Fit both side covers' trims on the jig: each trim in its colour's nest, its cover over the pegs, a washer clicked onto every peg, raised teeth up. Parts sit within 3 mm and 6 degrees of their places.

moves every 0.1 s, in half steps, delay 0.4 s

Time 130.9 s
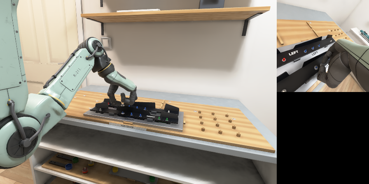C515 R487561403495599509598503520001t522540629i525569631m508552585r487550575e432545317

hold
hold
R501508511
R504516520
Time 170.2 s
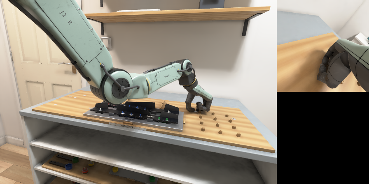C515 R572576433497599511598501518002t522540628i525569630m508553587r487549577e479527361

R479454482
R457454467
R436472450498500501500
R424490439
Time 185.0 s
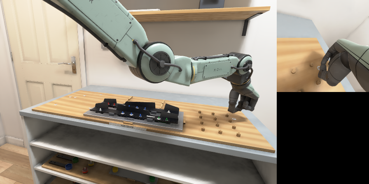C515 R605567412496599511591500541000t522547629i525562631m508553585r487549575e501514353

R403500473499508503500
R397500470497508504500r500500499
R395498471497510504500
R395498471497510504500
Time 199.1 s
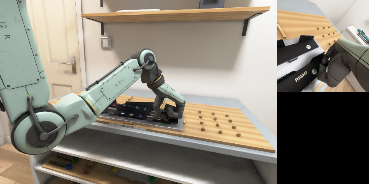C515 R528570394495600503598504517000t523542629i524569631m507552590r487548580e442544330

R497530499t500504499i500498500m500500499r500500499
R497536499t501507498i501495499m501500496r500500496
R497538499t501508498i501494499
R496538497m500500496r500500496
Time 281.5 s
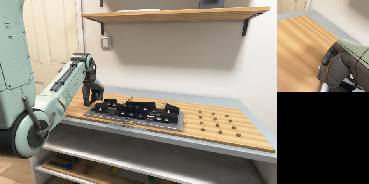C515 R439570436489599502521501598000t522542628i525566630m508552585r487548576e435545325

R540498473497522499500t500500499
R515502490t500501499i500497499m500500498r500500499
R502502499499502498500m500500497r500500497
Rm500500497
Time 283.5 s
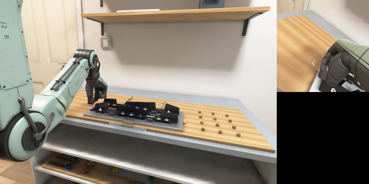C515 R444569432489599502521500598000t522547629i525563631m508552586r487549576e435545322

Rt500494500i499507500m500500502r500500502
Rt500489501i498513500m500500503r500500503
Rt500489501i498514500r500500503
Rt500493500i499509500m500500502
hold
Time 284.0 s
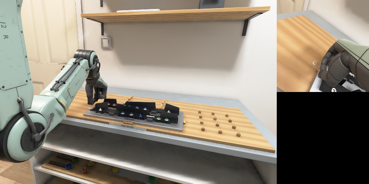C515 R444569432489599502521500598000t522547629i525563631m508552586r487549576e434545322

hold
Rt500499500
hold
hold
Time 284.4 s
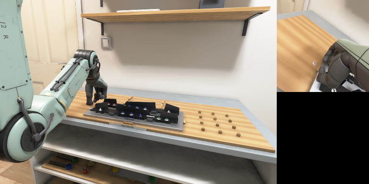C515 R444569432489599502521500598011t522535629i523578631m508552589r487549580e434545322

R492506507
R483516514
R477524517
R476530515
R485530510
R493524504
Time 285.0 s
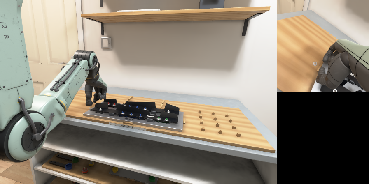C515 R442570433489599502521500598011t522535629i523578631m508552589r487549580e435545322

R498516501
hold
hold
hold
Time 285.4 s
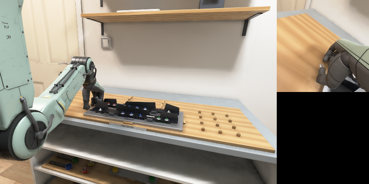C515 R439576436489599502521500598011t522535629i523578631m508552589r487548579e435545322

R502506499t500504500i500496500
R502504499t500505500i500495500
hold
Ri500495500
Ri500495500
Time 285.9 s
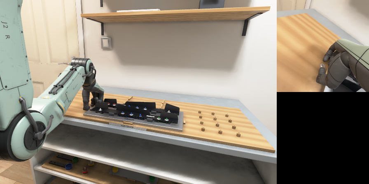C515 R439576436489599503521500598011t522535629i523578631m508552589r487548579e435545322

Rt500501500i500495500
Rt500502500i500495500
Rt500503500i500495500
Rt500504500i500495500
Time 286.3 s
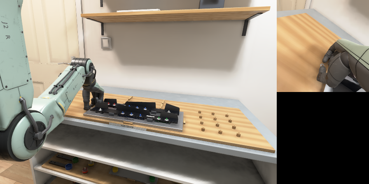C515 R439576436489599503521500598004t522540629i524572631m508552589r487548579e435545322

R499504498t500501499i500499499m500500499r500500499
Rm500500497r500500498
R499504498498498501500r500500497
R499498498m500500497r500500497
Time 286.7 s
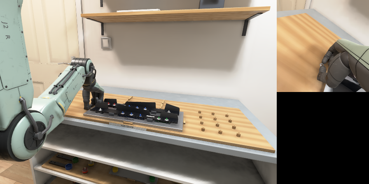C515 R439576436489599503521500598001t522540629i524568631m508552589r487548579e435545322

R502492499i501498499m500500498
R502486499
R500480500
R500472500
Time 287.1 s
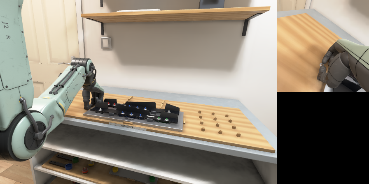C515 R439576436489599502520500598001t522540628i524569631m508552587r487549577e435545322

R502462499500502500500
R512448493500508500500
R525438484498514501500
R544458472497522499500
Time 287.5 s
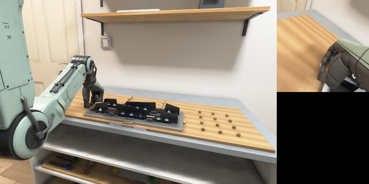C515 R439573436489599502520500598001t522540628i525568631m508552585r487549576e435545324

R560484463497532499500
R564498458499536498500
R566500457499536498500
R566502457497536499500t501502500i500498500m500500499r500501499
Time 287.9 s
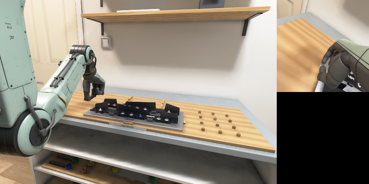C515 R444561432489599503531501595001t522540628i525568631m508552585r487549576e435545325

R565502460497536499500
R565504460499536498500
R566502457499536498500
R565500456497536499500
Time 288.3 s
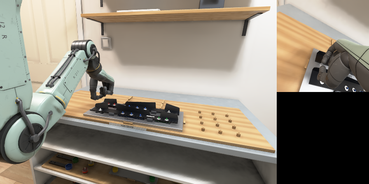C515 R457561424490599505553501585001t522540628i525568631m508552585r487549576e434545319

R566502457497536499500
R567502459496536497500
R565502460496536497500
R565500460499536498500
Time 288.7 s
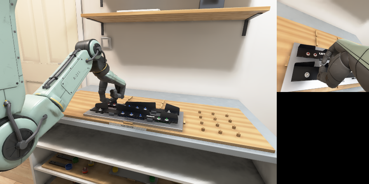C515 R473561414491599507576502565001t522540629i525568631m508552584r487550575e432545316

R565500460499536498500
R561502462497534499500
R554506466497530499500
R542512473497522499500
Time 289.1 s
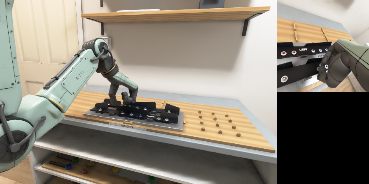C515 R486561406493599508589503545001t522540629i525568631m508552584r487550575e431545316

R527516483499514498500
R514510492499508498500
hold
hold
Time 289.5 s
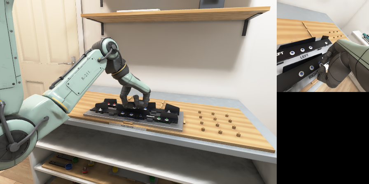C515 R499562398495599508598503522001t522540629i525568631m508552584r487550575e432545318

hold
R500508509
R503516519
R506520524
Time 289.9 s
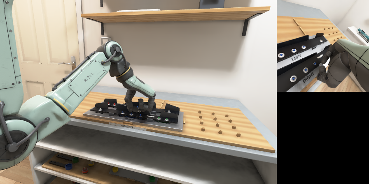C515 R501563397496600508598503518001t522540629i525568631m508552584r487550575e432545319

R507520521
R504518511
R501514502
R499512498
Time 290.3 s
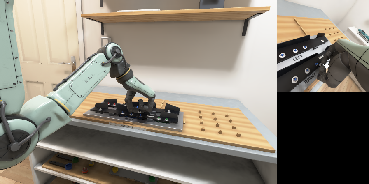C515 R501566399496600508598503518001t522540629i525568631m508552584r487550575e433545320

R500510500
R500506500
R500504500
hold
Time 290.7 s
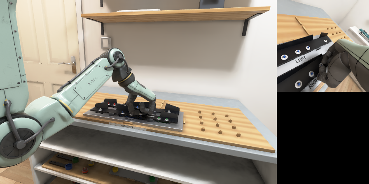C515 R502570402496600508598503518001t522540629i525568631m508552584r487550575e433545320

hold
Rt500501499i500499499
Rt500501500i500499500
Rt500499500i500501500
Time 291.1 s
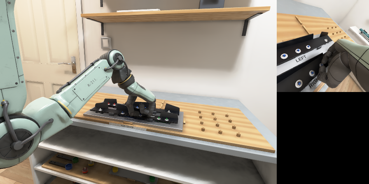C515 R502570402496600508598503518001t522540629i525568631m508552584r487550575e432545320

R500502500499500498500
Rt500498500i500502500
Rt500497501i500502500
Rt500493501i499506500
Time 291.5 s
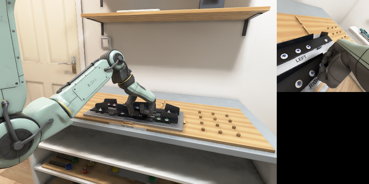C515 R502570402496600508598503518001t522540628i525568631m508552584r487550575e432545320

Rt500492501i499506499m500500503r500499502
Rm500500504r500499504
Rt500495501
R498500501496500502500m500500503r500500503
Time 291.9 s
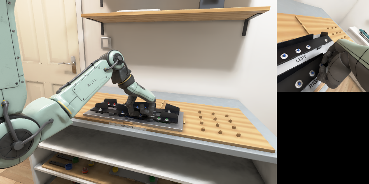C515 R502570402496600508598502518004t522539628i525571631m508552584r487550575e432545320

R499496503492500502500
R500494504491500500500t500499501
Rt500503500
Rt500504500
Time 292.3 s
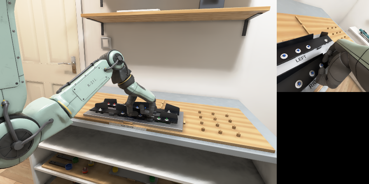C515 R502570402496600507598503518012t522533628i524576630m508552588r487548579e433545320

Rt500505500
hold
Ri500497500
R497500499t500503500i500495500
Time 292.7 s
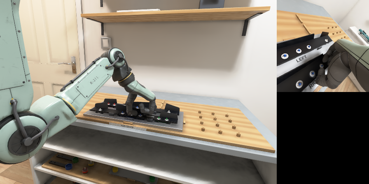C515 R502570402495600503598504518012t522533629i524576630m508552590r487549580e434545323

Rt500503500
R497500499t500503500i501495500
Rt500503500
Rt500503499
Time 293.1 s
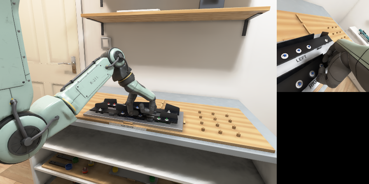C515 R502570402495600503598504518006t522537629i524573631m508552590r487549580e434545323

R501506502t500504499i500499500
R500512500t500500499
R500516500t500502499i500496499m500500498r500500499
R499520498t501504498i501495498m500499496r500500496
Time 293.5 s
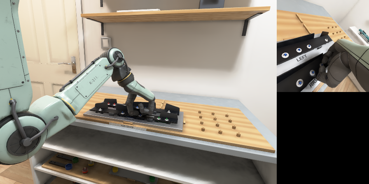C515 R501570402495600503598504518000t522541629i525569631m508552590r487549580e434545322

R497528499498500501500t501506498i501494498
R497534499m500500496r500500496
R497536499m500500496r500500497
R496538497m500500496r500500497
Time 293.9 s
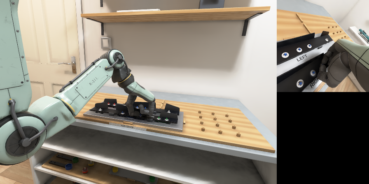C515 R502571402496600503598503518000t522542627i525567629m508552589r487549579e434545322

R496538497m500500496r500500497
Rm500500496r500501497
hold
Rm500501497r500501497
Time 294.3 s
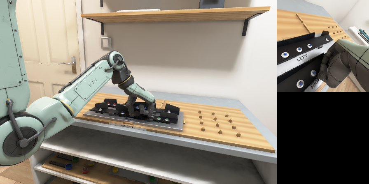C515 R502572402496600504598503518000t522544624i526565626m508552583r487549574e434545322

hold
R497532499t500502501i500498501m500500499r500500499
R496520497t500499500i500499500m500499501r500500502
R496508497i500501500m500499502
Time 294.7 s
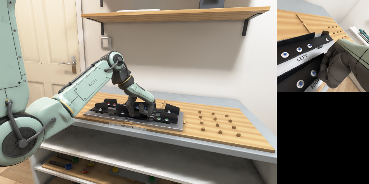C515 R502572402496600504598503518000t522544624i526565626m508552579r487550571e434545322

R497498499
R497486495t500498501i500502501
R500474491
R501478490t500497500i499504500
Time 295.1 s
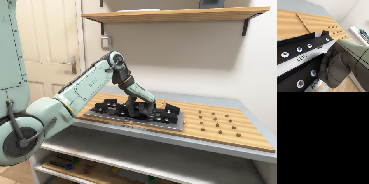C515 R502572402496600503598503518000t522544624i526565626m509552578r487550570e434545322

R502490495t500497502i498507502m500500505r500499504
Rt500496503i498507503m500500507r500499506
Rt500497503i499505503m500501507r500499506
Rm499501505r500499504
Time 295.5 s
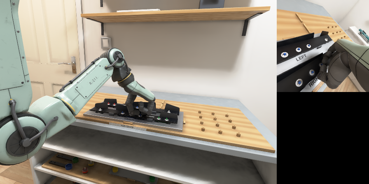C515 R502568400496600503598504518000t522542625i525568627m508551579r487550571e434545322

R500492500t500495501i499505501m499501504r500500503
R500476500t500492501i499508500r500500502
R501456497t501489503i499510501
R498436492t500490502i499510500
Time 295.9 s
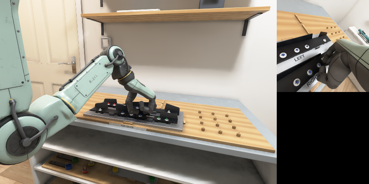C515 R502568400495600503598504518006t522538627i524575630m508552586r487549577e434545322

R495428482t500494500i499506500
R492430473t500497499
R491442471t500499499
R492458477
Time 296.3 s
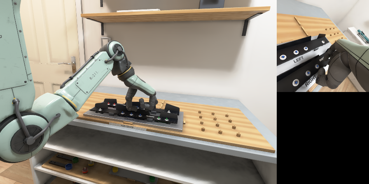C515 R502561400495600503598504518020t522529630i523584630m508552589r487548580e436545326

R497476486
hold
R500498500
hold
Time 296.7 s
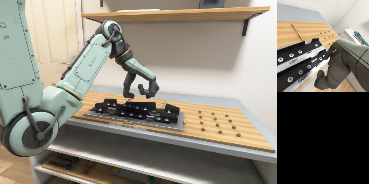C515 R500546394496600503598504518027t522524629i522588630m508552589r487548580e438545329

hold
hold
hold
hold
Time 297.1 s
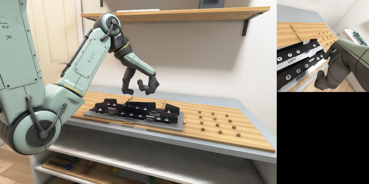C515 R500544393495600503598504518027t522524629i522588630m508552589r487548580e439545329

hold
hold
hold
hold
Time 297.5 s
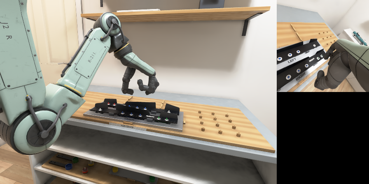C515 R500544393495600502598504518027t522524629i522588630m508552589r487548580e439545329

hold
hold
hold
hold
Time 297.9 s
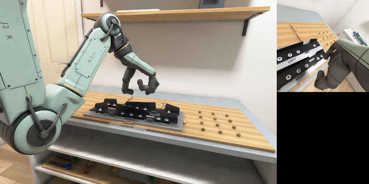C515 R500544393495600502598504518027t522524629i522588630m508552589r487548580e439545329

done
